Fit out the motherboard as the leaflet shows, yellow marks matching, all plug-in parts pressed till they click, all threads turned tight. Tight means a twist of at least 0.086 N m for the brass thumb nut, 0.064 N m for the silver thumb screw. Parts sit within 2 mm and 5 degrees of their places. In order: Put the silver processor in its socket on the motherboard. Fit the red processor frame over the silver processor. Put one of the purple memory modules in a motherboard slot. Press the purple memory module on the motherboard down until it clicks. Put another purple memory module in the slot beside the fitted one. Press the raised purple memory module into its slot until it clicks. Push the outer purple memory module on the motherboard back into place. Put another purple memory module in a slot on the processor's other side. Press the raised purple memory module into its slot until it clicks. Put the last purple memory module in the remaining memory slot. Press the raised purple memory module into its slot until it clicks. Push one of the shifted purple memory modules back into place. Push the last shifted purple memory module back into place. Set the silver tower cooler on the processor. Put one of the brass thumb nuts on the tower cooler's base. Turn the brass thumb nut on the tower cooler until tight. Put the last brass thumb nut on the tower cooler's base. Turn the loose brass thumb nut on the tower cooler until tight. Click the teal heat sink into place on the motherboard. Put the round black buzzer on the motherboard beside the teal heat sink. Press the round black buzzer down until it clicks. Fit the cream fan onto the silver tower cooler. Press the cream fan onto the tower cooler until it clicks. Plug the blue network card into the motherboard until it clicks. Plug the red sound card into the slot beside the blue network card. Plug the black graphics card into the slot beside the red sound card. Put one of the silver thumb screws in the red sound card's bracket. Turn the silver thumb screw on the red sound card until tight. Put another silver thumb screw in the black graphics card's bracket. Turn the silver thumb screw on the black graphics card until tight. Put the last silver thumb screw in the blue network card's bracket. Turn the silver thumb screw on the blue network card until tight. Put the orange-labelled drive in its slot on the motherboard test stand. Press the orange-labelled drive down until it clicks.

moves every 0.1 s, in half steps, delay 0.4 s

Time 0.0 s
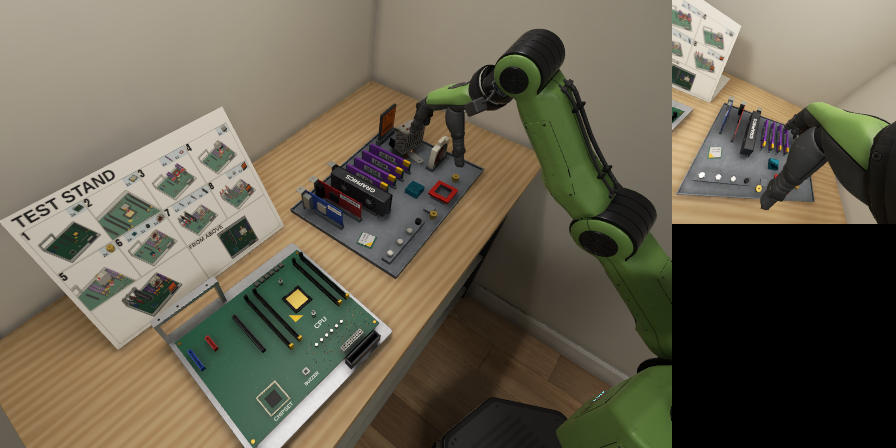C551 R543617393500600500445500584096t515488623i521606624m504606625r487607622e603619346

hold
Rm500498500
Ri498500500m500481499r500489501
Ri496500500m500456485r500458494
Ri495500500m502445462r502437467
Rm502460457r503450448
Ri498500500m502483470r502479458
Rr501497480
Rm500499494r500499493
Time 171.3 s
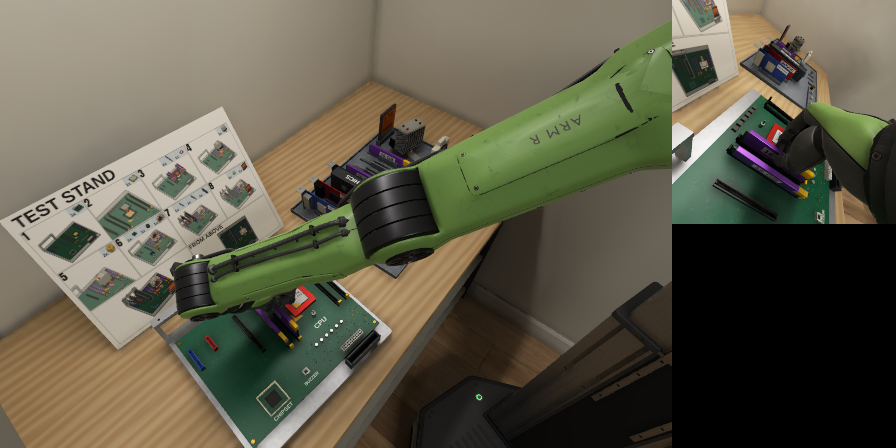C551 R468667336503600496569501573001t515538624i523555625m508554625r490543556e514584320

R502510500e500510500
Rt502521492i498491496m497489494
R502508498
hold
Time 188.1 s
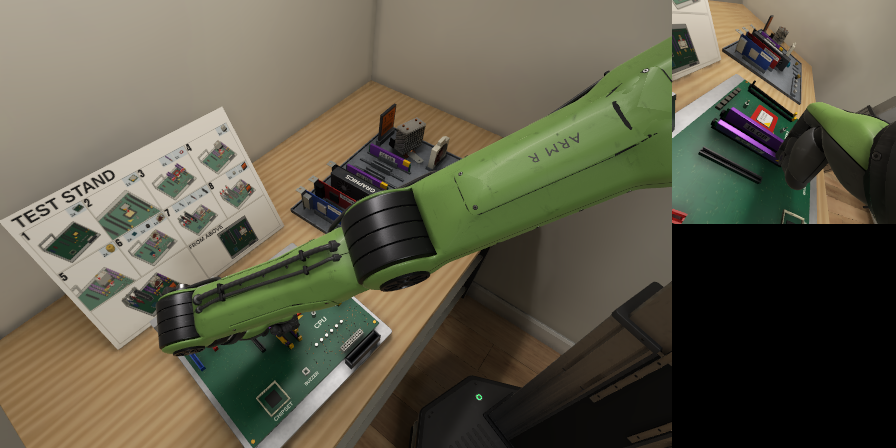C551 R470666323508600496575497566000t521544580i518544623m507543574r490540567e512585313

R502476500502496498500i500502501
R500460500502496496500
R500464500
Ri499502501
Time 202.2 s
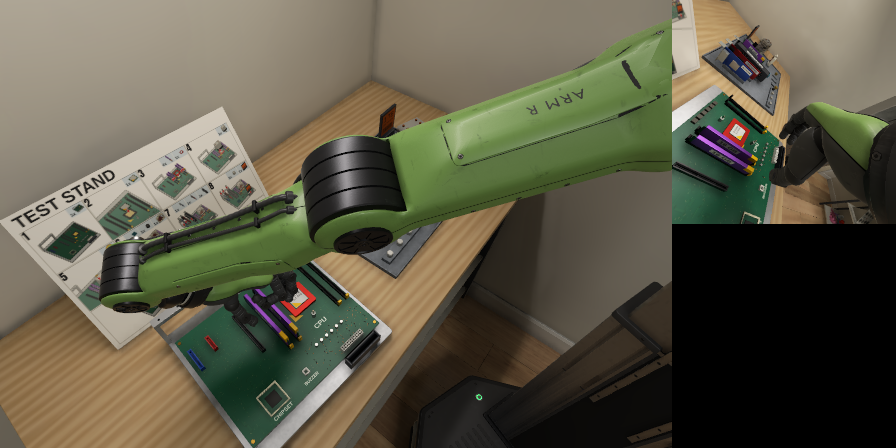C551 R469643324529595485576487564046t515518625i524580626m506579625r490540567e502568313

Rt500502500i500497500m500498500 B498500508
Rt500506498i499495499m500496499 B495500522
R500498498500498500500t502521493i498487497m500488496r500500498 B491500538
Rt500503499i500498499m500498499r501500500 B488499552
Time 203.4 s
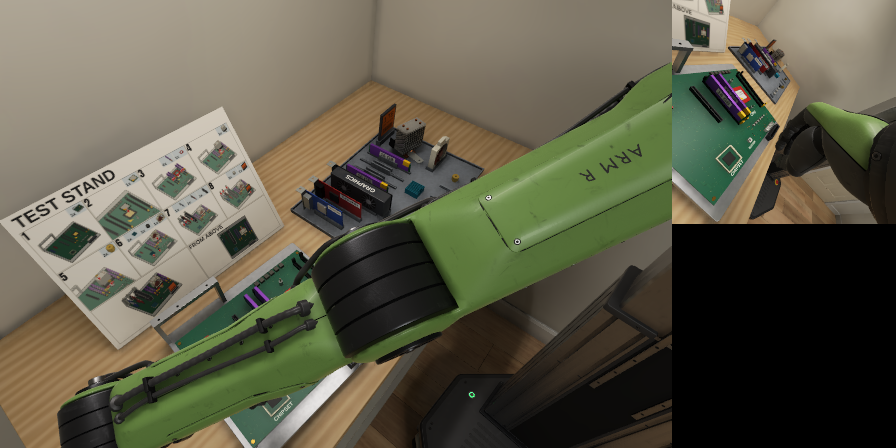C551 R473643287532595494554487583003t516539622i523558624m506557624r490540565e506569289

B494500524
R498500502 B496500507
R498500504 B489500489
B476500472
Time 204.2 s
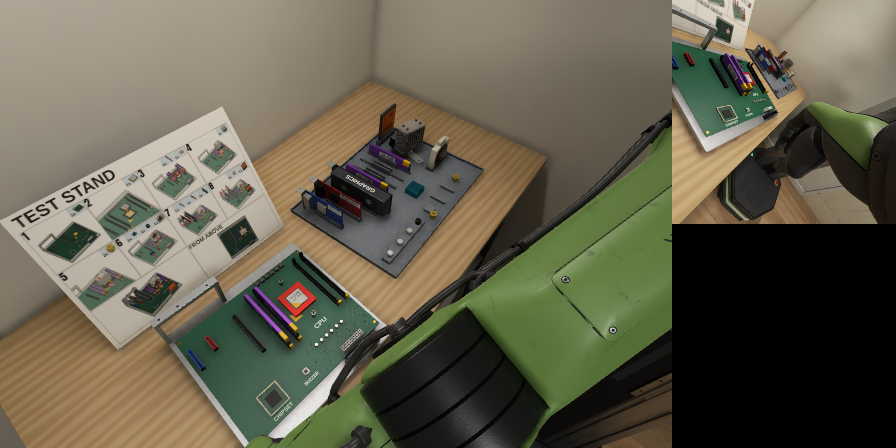C551 R482644267533595501538486591013t515533624i524561625m506560625r490540566e516569271

B447502446
B455502454
B467501465
B482500482
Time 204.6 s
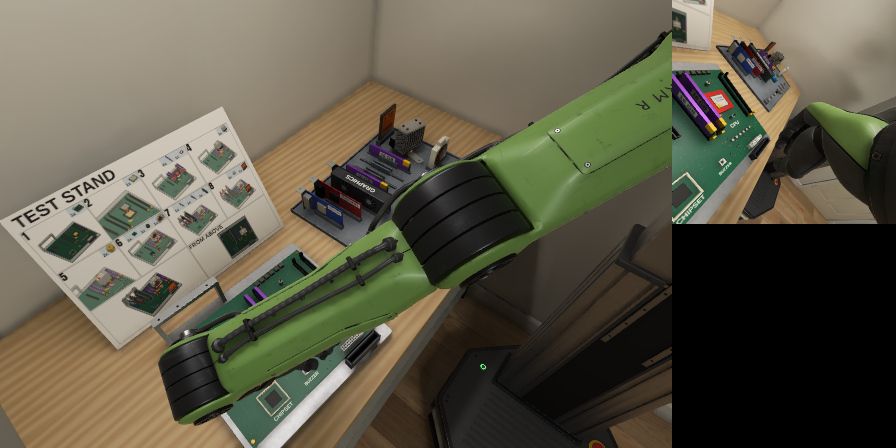C551 R492643310532595494553487584013t515533624i524561625m506560625r490540566e524568304

R496502492
hold
hold
hold
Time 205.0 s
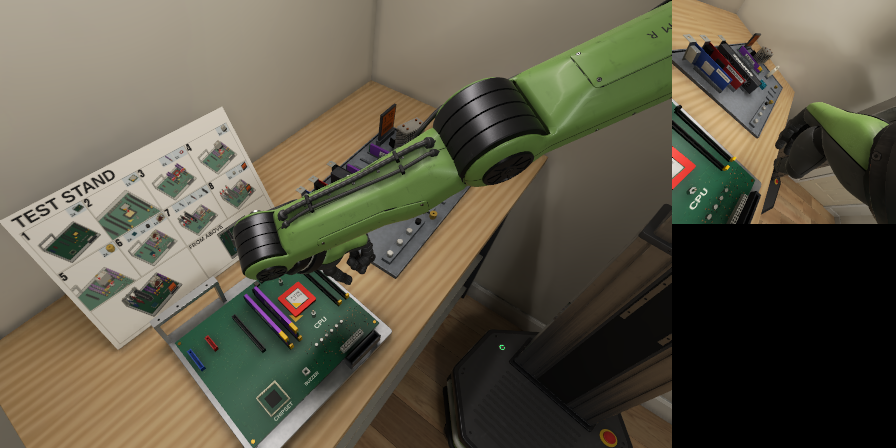C551 R505643341531595490563487577013t515533624i524561625m506560625r490540566e537568334

hold
R474500509495494514500
R439502509491486526500
R427502513490482532500
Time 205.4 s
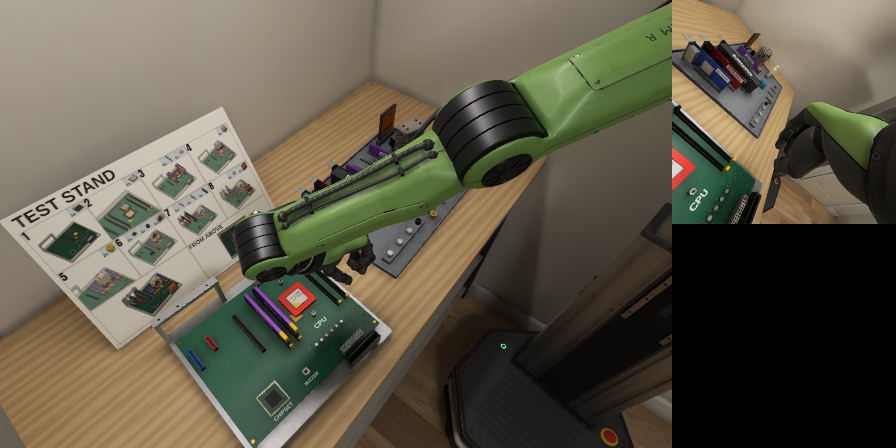C551 R504644340531595491563487577013t515533624i524561625m506560625r490540566e538568336

R431500517492482532500
R437498519492480532500
R439496521493478530500
R443496521495478530500
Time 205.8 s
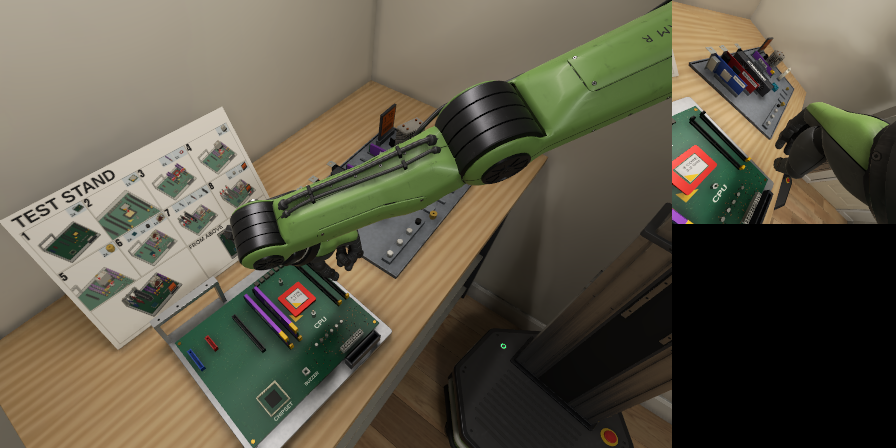C551 R496644342520597488559497581013t515533624i524561625m506560625r490540566e538570338

R443494519497478530500
R447494519499476530500
R451492522499474528500
R455492524501474526500
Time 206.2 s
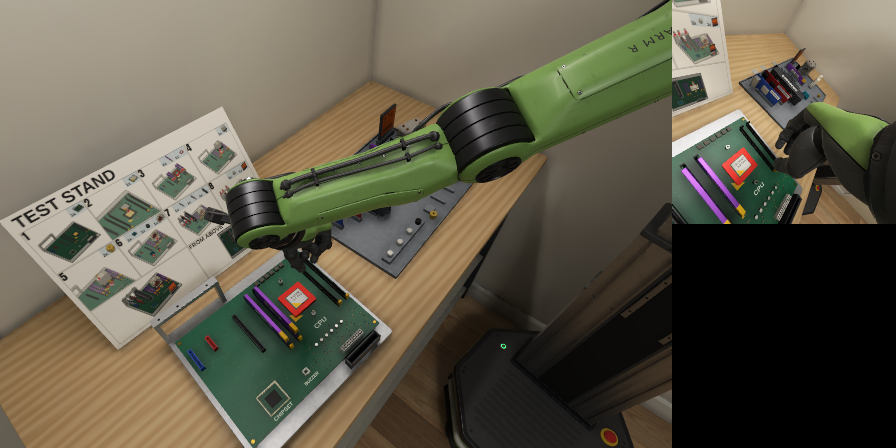C551 R483643345503599485547512588013t515533624i524561625m506560625r490540566e541576344

R455490526503474526500
R459492524503474526500
R463492524505472524500
R467492524507472524500
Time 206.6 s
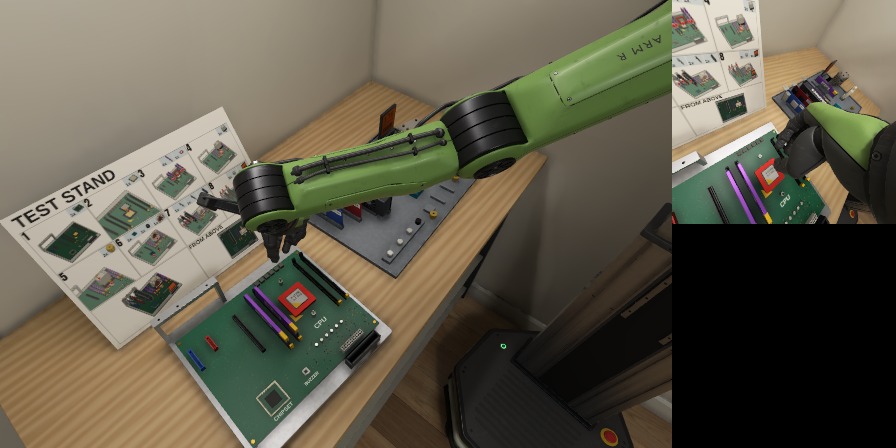C551 R470642350483597482524522595013t515533624i524561625m506560625r490540566e544581351

R469490525507472524500
R471492523507472522500
R473492523509470520500
R477494523511470519500
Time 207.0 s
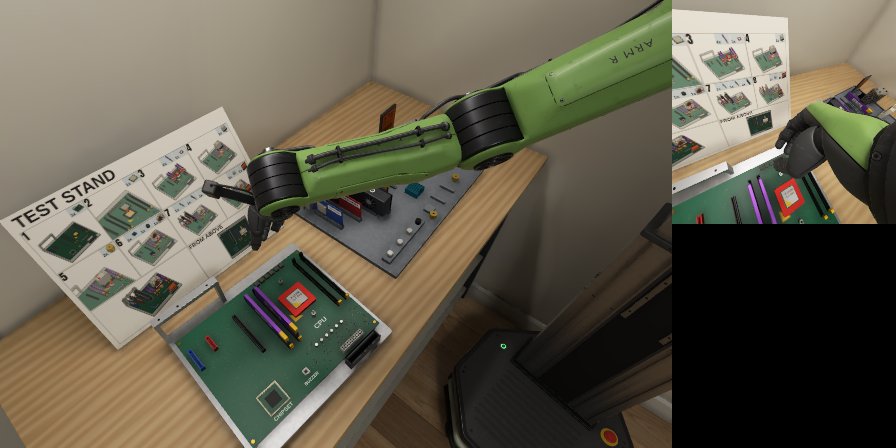C551 R462640355471594480504522597013t515533624i524561625m506560625r490540566e547585359

R481494523511470519500
R485496521511470519500
R487496521511470519500
R489498521513470517500
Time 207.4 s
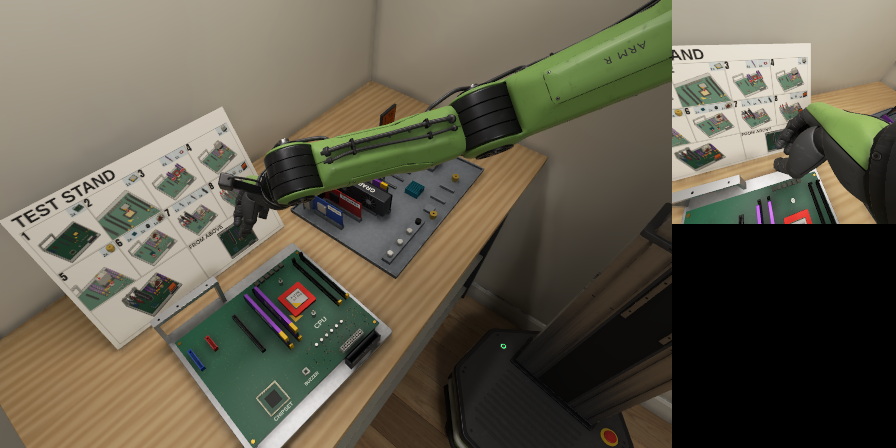C551 R454638361460589478476514596013t515533624i524561625m506560625r490540566e550588368

R491500522513468515500
R495502522513468515500
R499502522513470515500
R501502522513468513500
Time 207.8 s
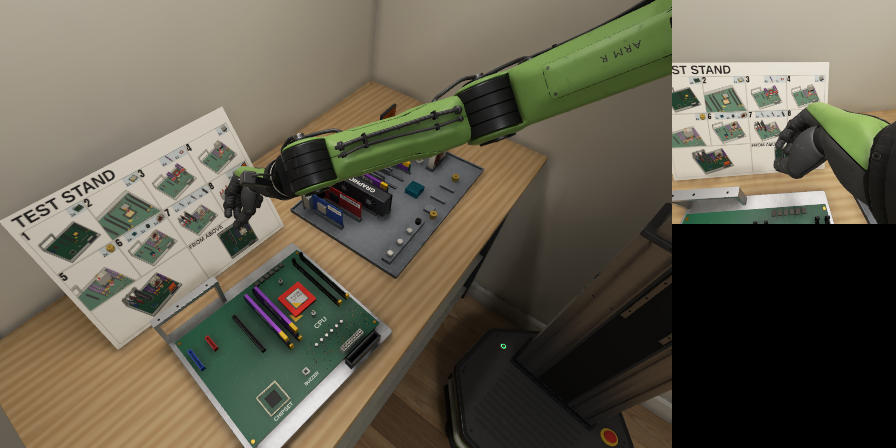C551 R451637365454585476455501589013t515533624i524561625m506560625r490540566e555589377

R505504522515468513500
R509506522515468511500
R511506525515468511500
R513508525514468509500
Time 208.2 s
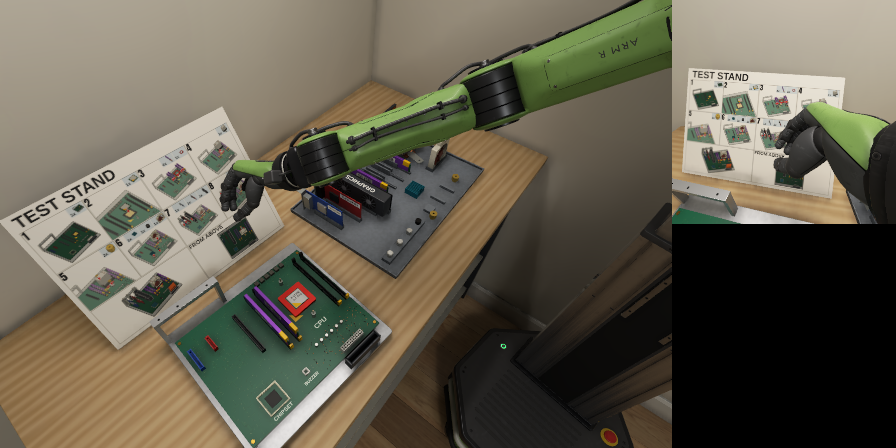C551 R450637370451583473436487576013t515533624i524561625m506560625r490540566e559589386

R517508525514468509500
R521510527516468507500
R523510529516468507500
R527510531514466507500
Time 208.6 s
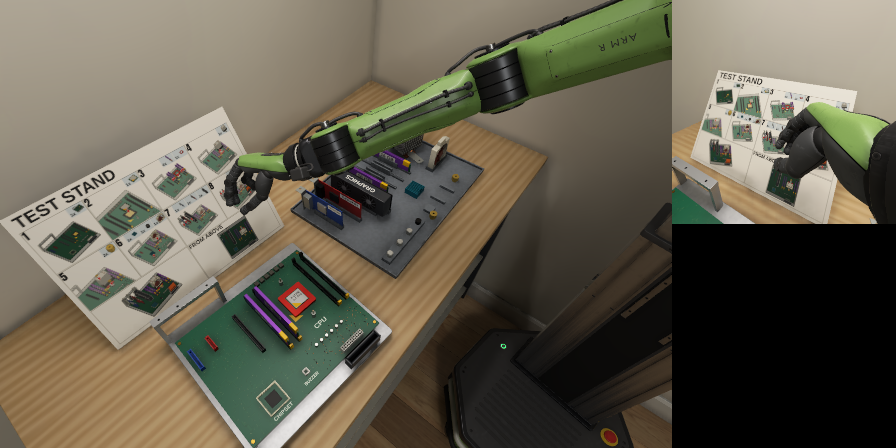C551 R452639375452583471421473556013t515533624i524561625m506560625r490540566e562587394

R531508532514466505500
R534508536514466505500
R538508536514466503500
R540506540514466503500
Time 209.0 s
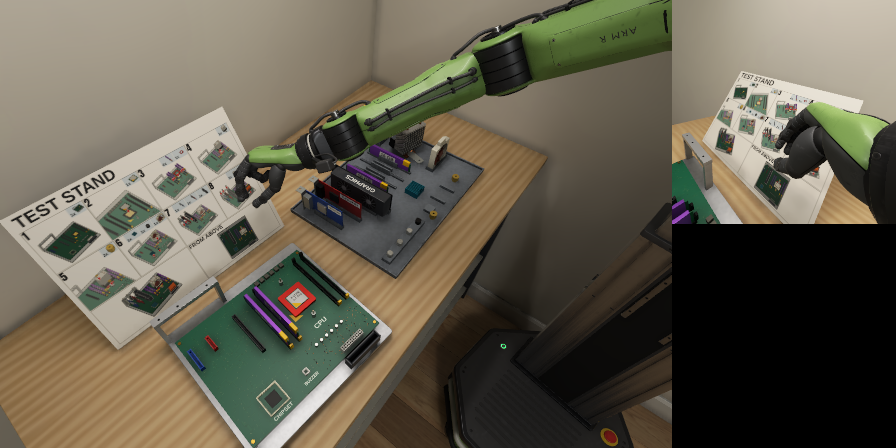C551 R455641380454583469413465535013t515533624i524561625m506560625r490540566e566583402

R544504540512466503500
R548500544512466501500
R552498547512466501500
R544496540510470498500
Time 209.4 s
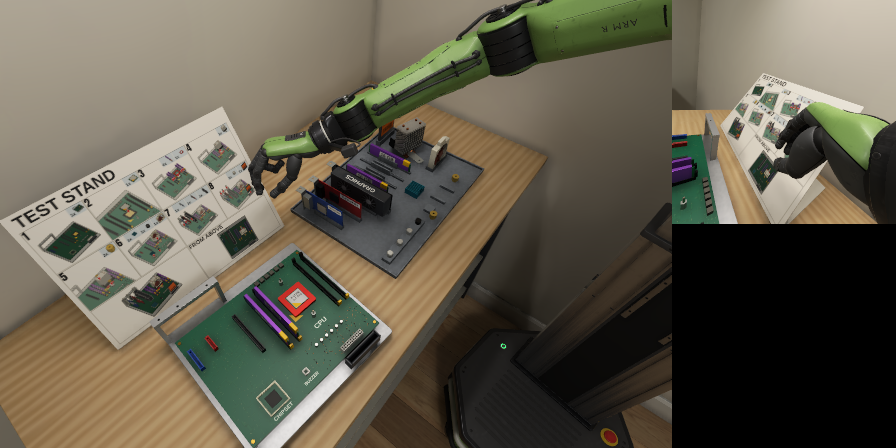C551 R464643388460585467409459505013t515533624i524561625m506560625r490540566e568578409

R525496521
hold
hold
R500498498500500500500
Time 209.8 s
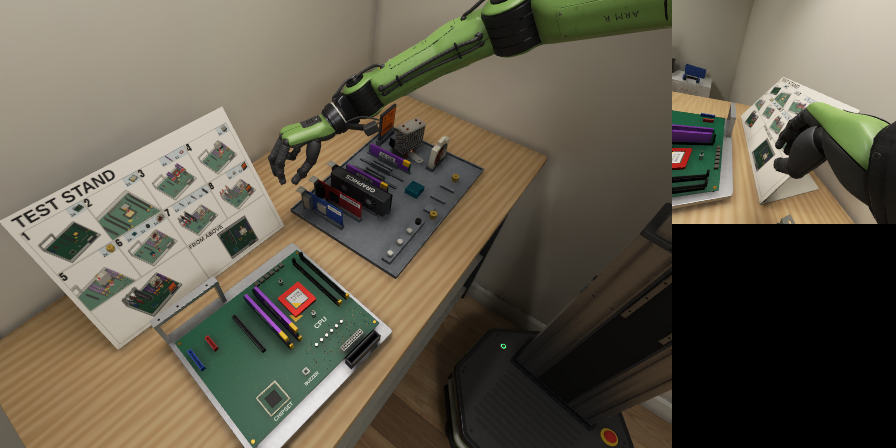C551 R474643398468588466411459479013t515533624i524561625m506560625r490540566e570572414

hold
R506498504500498500500
R523496525504486500500
R544490548508474498500
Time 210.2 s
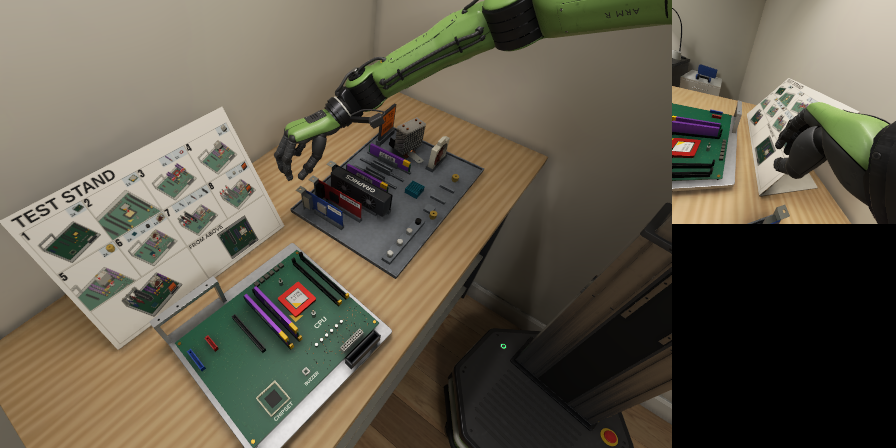C551 R476643399470589465412460475013t515533624i524561625m506560625r490540566e570570415

R557482559510468496500
R561476559510466496500
R561470555508466494500
R562466551508468494500
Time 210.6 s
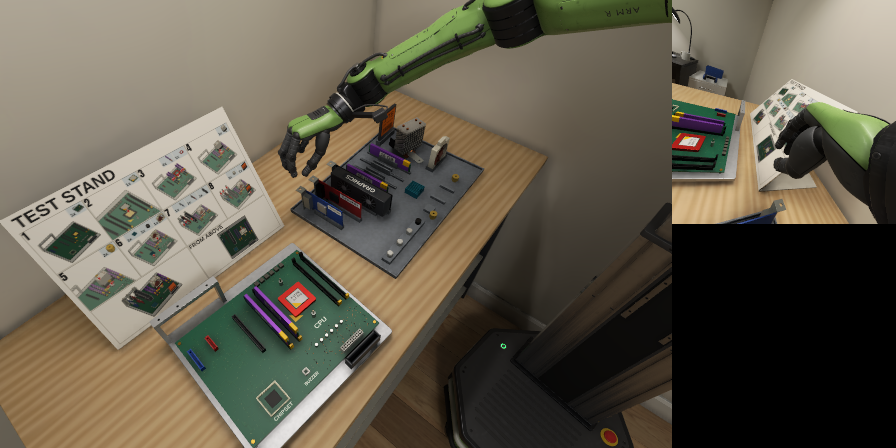C551 R479642403472589465414461468013t515533624i524561625m506560625r490540566e570569416

R562460549506466492500
R564454547504466492500
R564448543504466490500
R564444541504466490500
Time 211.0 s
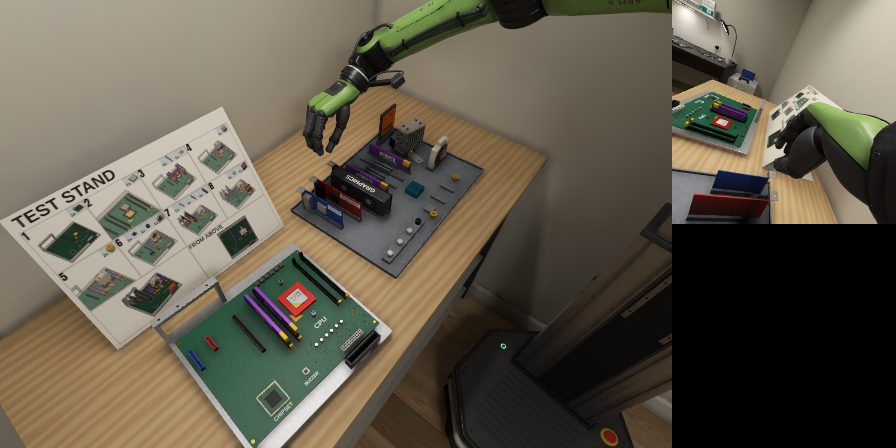C551 R492637415483593466423466446013t515533624i524561625m506560625r490540566e570563419

R562438537502466490500
R559440531500470490500
R537460518500480492500
hold
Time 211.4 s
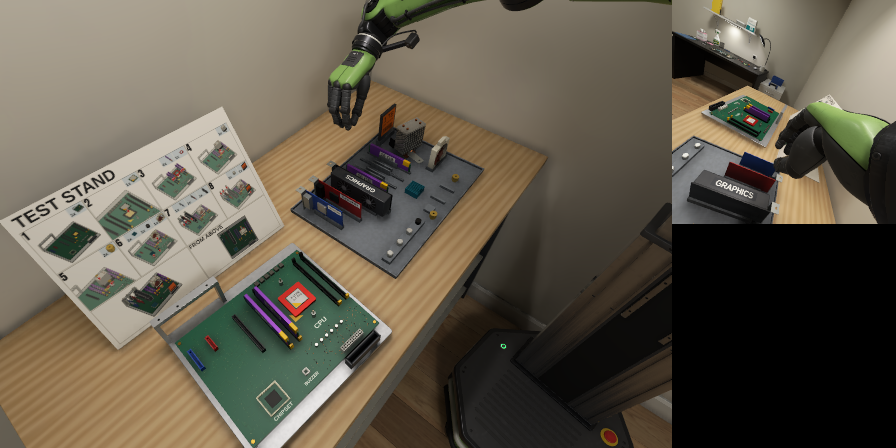C551 R505627425496595468437473427013t515533624i524561625m506560625r490540566e569556421

R502498498
hold
hold
R502508498e500508500
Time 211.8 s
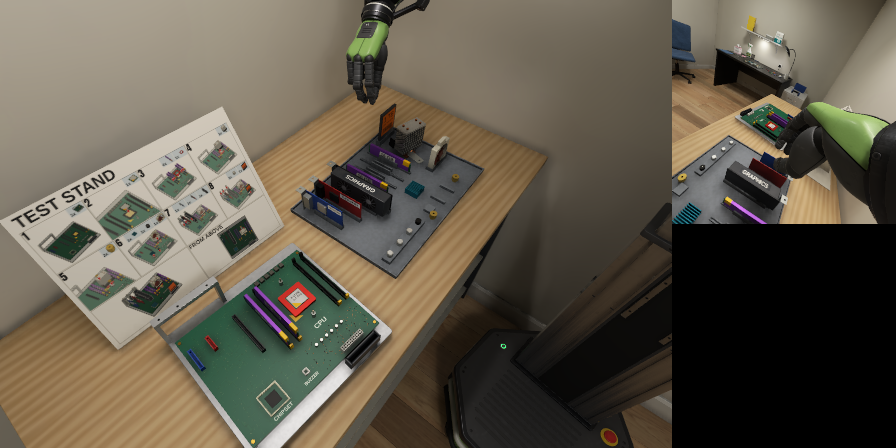C551 R515617431507595469450477417013t515533624i524561625m506560625r490540566e567552421

R502522500e500524500
R500538500e500538500
R498550500e502546500
R498556500e502548502
R500552502e502546500
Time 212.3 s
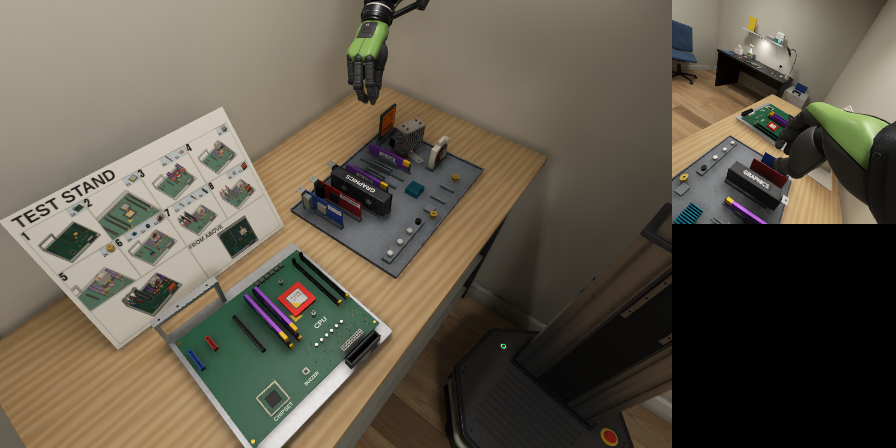C551 R515617431508595469450477417013t515533624i524561625m506560625r490540566e567552421

R500548502e502546500
R500546500e500546500
R500546500e500544500
R498542500e500544500
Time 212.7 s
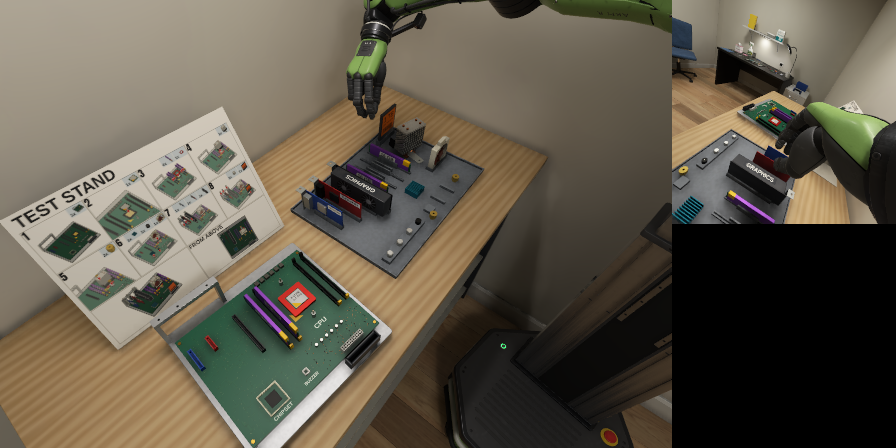C551 R516626431507595469450477417013t515533624i524561625m506560625r490540566e567561422

R498532502e496542498
R500516502
hold
hold
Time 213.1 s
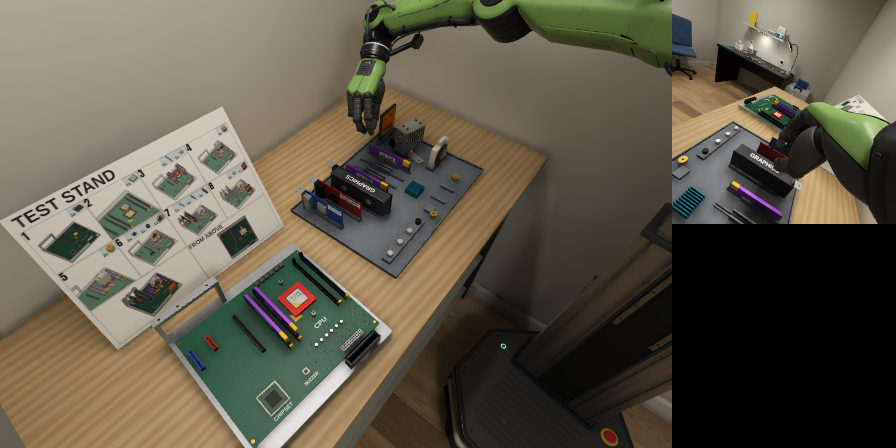C551 R516638431507595469449477417013t515533624i524561625m506560625r490540566e567571422

hold
hold
R502534500506504502500
R502568500512510505500
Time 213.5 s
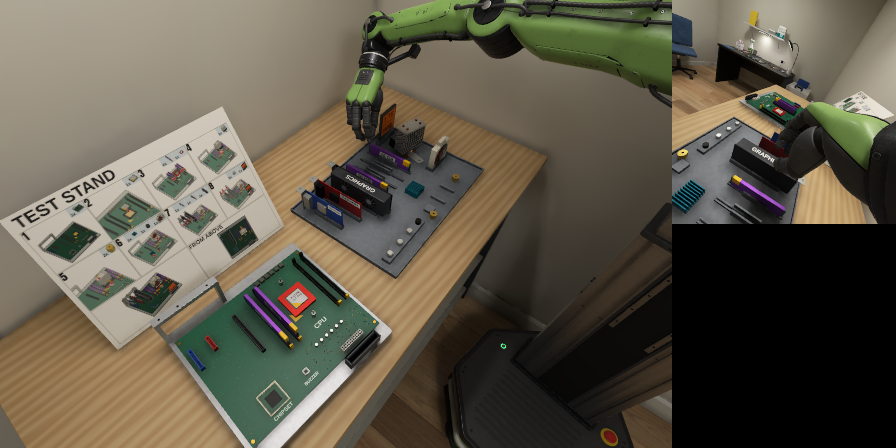C551 R515642431507595469450477417013t515533624i524561625m506560625r490540566e567577421

R504580500514512507500
R504578500514510509500
R502576498515510511500
R502570498514510511500
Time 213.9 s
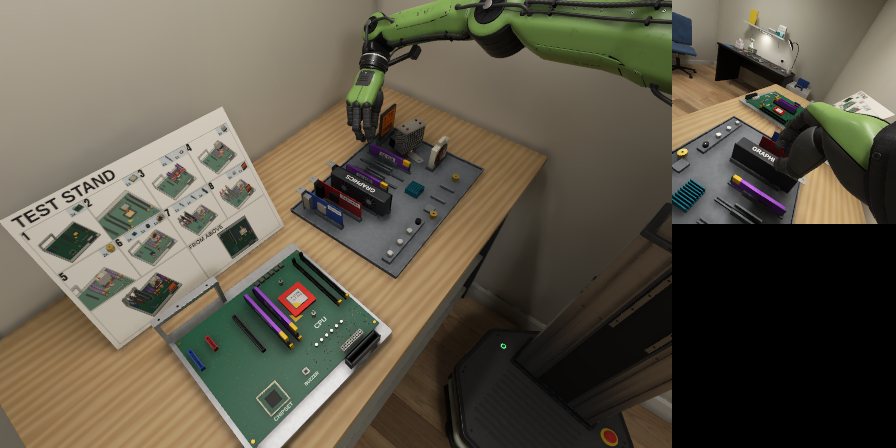C551 R516645431507595470449478417013t515533624i524561625m506560625r490540566e568577422

R500544500510508506500
hold
hold
hold
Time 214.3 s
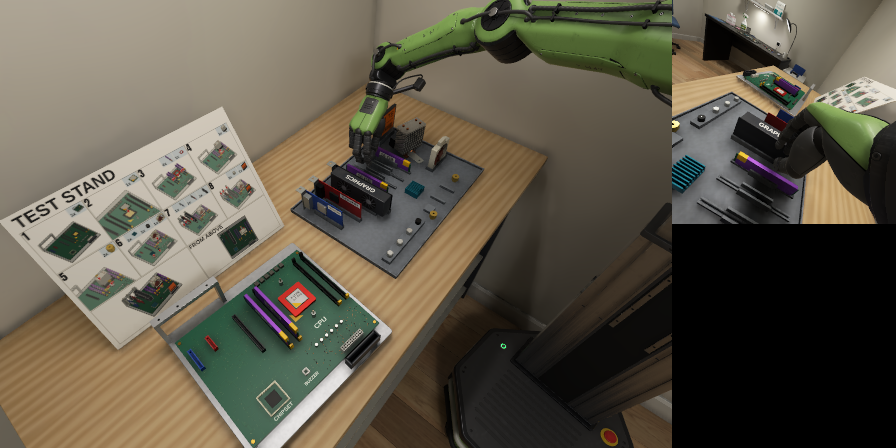C551 R516662431499598480444483419013t515533624i524561625m506560625r490540566e572581424

R500510498502504500500
R500522498504506500500
R502524498504506502500
R500520498504502504500
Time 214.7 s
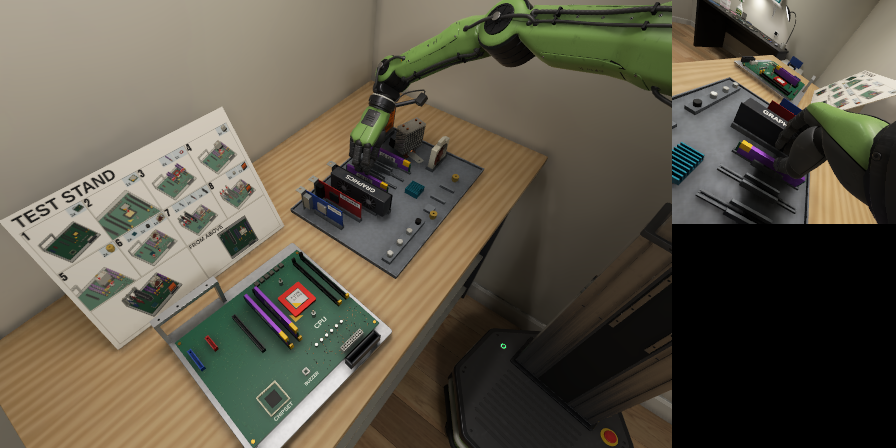C551 R516668431496599484441485421013t515533624i524561625m506560625r490540566e574582424

R500516498504502504500
R500514500504500504500
R502510500
R500506500502500502500
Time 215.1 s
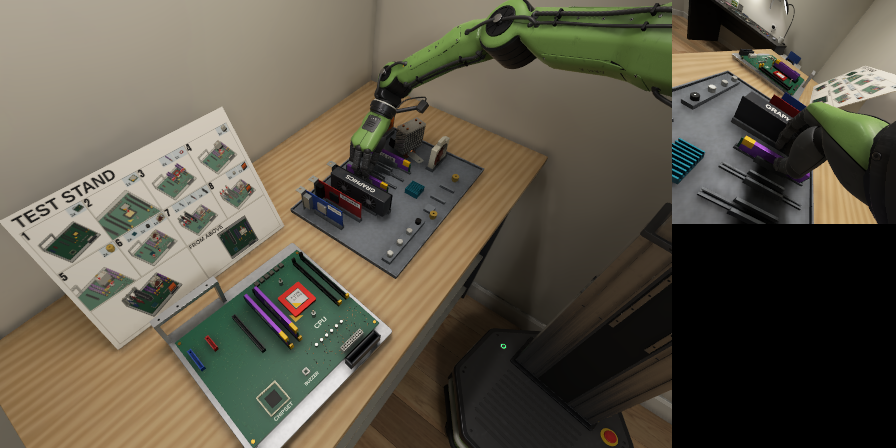C551 R516672431494599487438486423013t515533624i524561625m506560625r490540566e575583424

R500504500
hold
hold
Rt500503500i500496500m500496500
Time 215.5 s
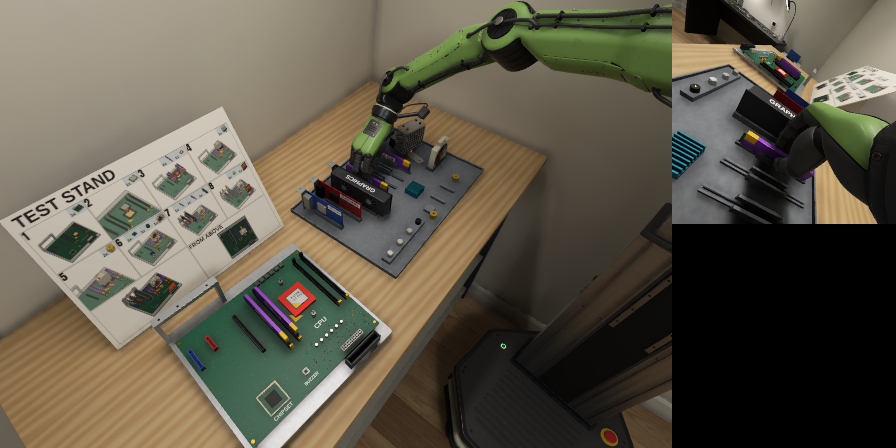C551 R516674431492599489439486422013t515533624i524561625m506560625r490540566e577585425

Rt500504500i500495500m500495500
Rt500504500i500494500m500495500
Rt500504500i500494500m500495500
Rt500499500i500494500m500500499
Rt501511496i498494497m500495497r500500499
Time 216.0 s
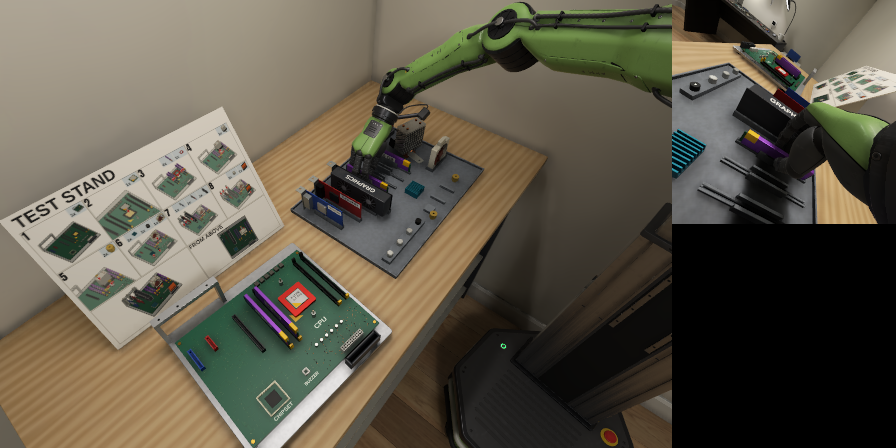C551 R516675431491599489438486422011t515533624i524560626m506560625r490540566e577585425

Rt503523490i497489494m499489494r500500497
Rt504533484i496485492m499485492
Rt504531485r500500497
Rr500500497
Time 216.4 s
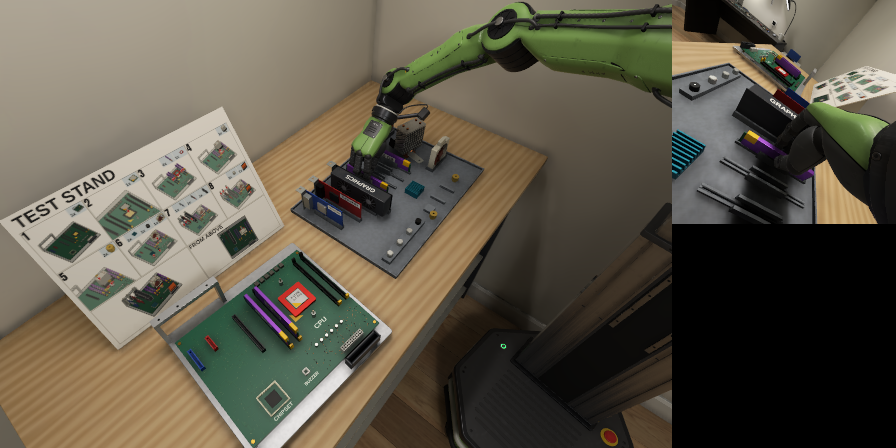C551 R516674431491599490439486422004t515536625i525555627m506555626r490540566e577585424

R502498500
Rr500500497
hold
R502498500i495484493r500501497
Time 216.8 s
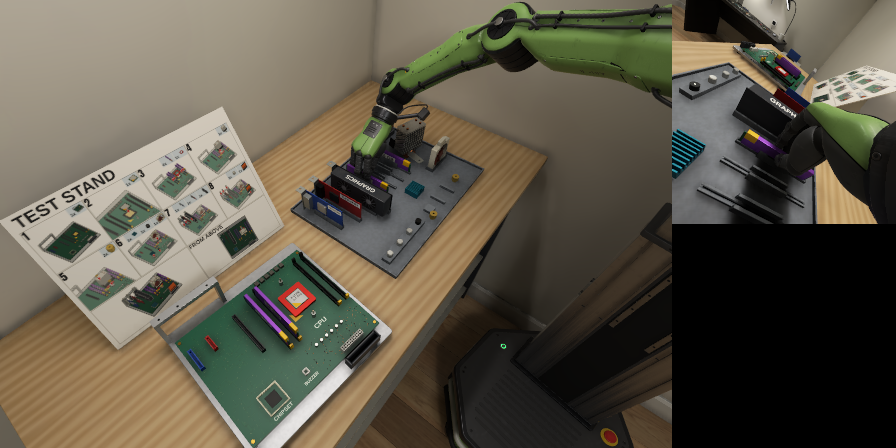C551 R516675431491599490438486422001t516538623i525554625m509554624r490540563e577585425

R502488500e500490500
R502472500e500474500
R500460500m496485492r500501499e500462500
R500458498e500460500
R500468498e500468500
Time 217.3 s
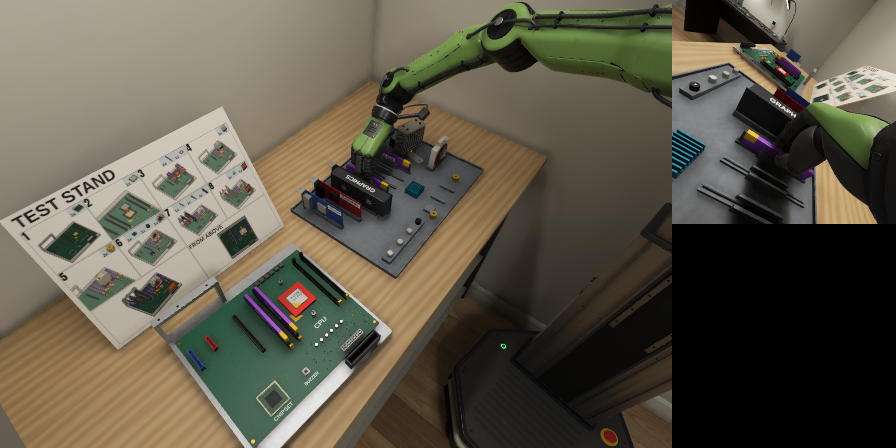C551 R516675431491599489438486422001t516538623i525554625m509554624r490540558e577585425

Rt505530485m501486492r500501499
hold
R500500500
hold
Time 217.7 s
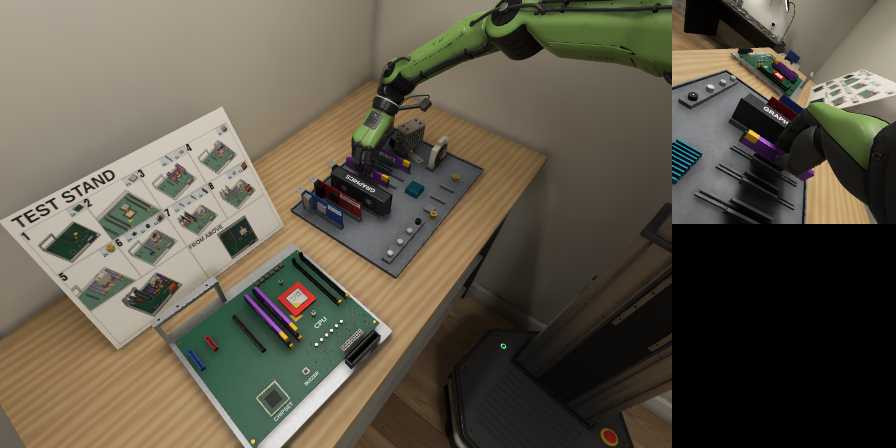C551 R516668432491599489438486422001t515538623i524554625m504554625r490542557e577578425

hold
R498464500492494494500
R498428502485488489500
R496410504483486487500
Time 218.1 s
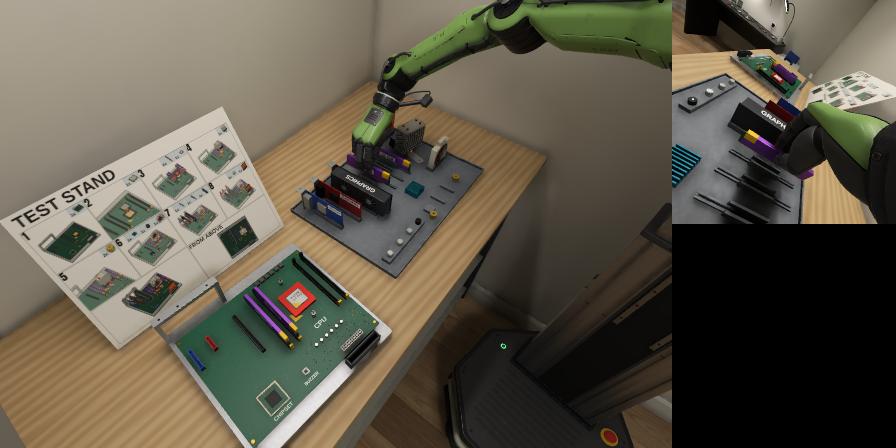C551 R516666431491599489439486422001t516538624i524554625m509554624r490543556e577576425

R496410500483486489500
R485416483485488489500
R472430465486490489500
R457452442490494490500
